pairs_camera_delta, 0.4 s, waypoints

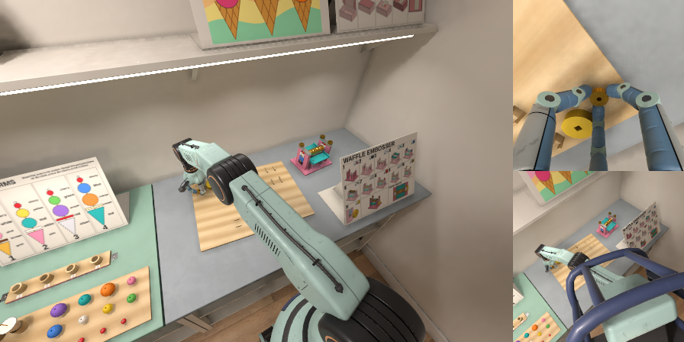R -270 92 918, 0 69 73, -65 -55 52, 23, tips 0 -19 147, 18 10 147, -17 10 147. Base. Camera 754, 0 -69 -72

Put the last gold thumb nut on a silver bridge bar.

position x=+0 y=+0 z=+0 grip=-18 thumb thumb_x=+0 thumb_y=+14 thumb_z=-7 index index_x=-18 index_y=-10 index_z=-11 middle middle_x=+18 middle_y=-10 middle_z=-11 | base forward=+0 left=+0 turn_left=+0.0
